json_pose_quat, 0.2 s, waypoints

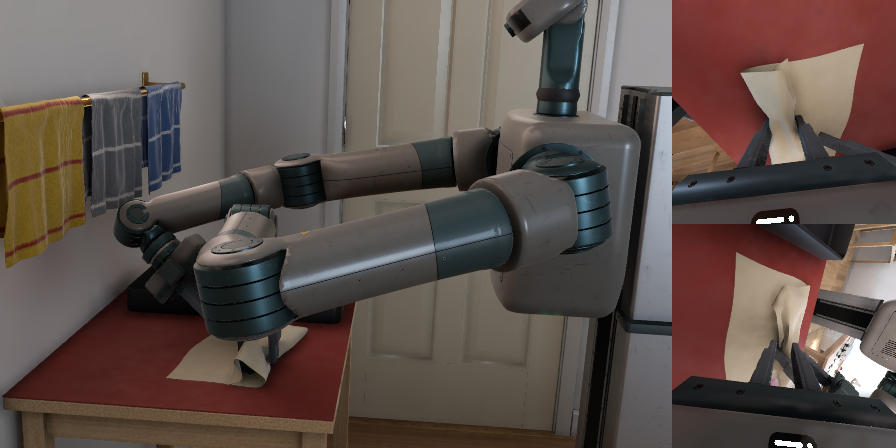R 574 -24 53, -76 18 -62, -63 0 77, 27. L 522 17 21, 2 -34 -94, 99 -9 6, 44. Base. Camera 272 1220 539, 10 -97 -23, -99 -11 3
{"right": {"position": [0.574, -0.024, 0.053], "rotation": [0.245, 0.610, -0.663, -0.358], "gripper": 0.027}, "left": {"position": [0.522, 0.017, 0.021], "rotation": [0.137, 0.730, 0.660, -0.109], "gripper": 0.044}, "base": [0.000, 0.000, 0.000]}

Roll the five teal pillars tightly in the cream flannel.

{"right": {"position": [0.590, -0.019, 0.047], "rotation": [0.218, 0.616, -0.671, -0.349], "gripper": 0.024}, "left": {"position": [0.522, 0.016, 0.021]}}
